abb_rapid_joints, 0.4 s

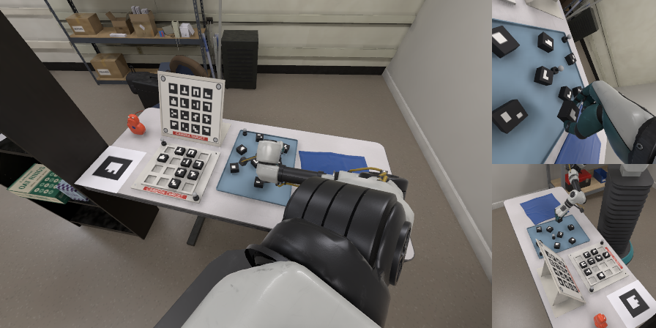R joints -27 52 109 2 -79 62, 278 -550 92, -29 -29 -91, 71 -71 0, 21, tips 15 21 124, 15 71 125, 6 43 67, -10 41 59, -21 40 54. Torso joints 415. Base. Head -50 51. Camera 41 -64 732, 40 -48 -78, -77 -64 0
MoveAbsJ [-26.7,51.9,109.2,1.9,-78.9,62.4], vmax, fine, tool0;
g_MoveTo 20.7;
Set_thumb [15.0,21.4,123.9];
Set_index [15.4,70.7,125.1];
Set_middle [6.5,43.4,66.6];
Set_ring [-9.8,40.5,59.0];
Set_little [-21.4,40.1,53.9];
Set_torso [415.0];
Set_base [0.0,0.0,0.0];
Set_head [-50.1,51.1];

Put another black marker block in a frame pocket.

MoveAbsJ [-28.5,47.9,114.9,1.6,-55.5,30.1], vmax, fine, tool0;
g_MoveTo 5.9;
Set_thumb [16.2,38.7,120.1];
Set_index [17.4,54.1,121.0];
Set_middle [6.5,43.4,63.2];
Set_ring [-9.8,41.6,57.0];
Set_little [-21.4,41.3,51.6];
Set_base [0.0,-0.1,0.0];
